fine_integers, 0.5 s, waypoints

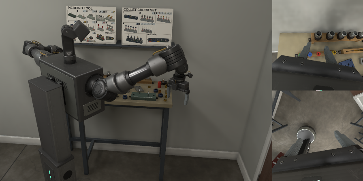R 453 -443 317, 0 0 -100, 0 -100 0, 110. L 523 717 154, 61 26 -75, 39 -92 0, 46. Base. Camera -646 -1126 1032, 65 60 -46, 68 -73 1
45272,-44295,31662,31414,-10,5,11000,52276,71666,15420,-27578,-5554,-10491,4588,0,0,0

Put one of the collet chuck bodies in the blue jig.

45271,-44275,31671,31415,-10,0,11000,59019,74486,10015,-27544,-5556,-10560,4587,4,1,0
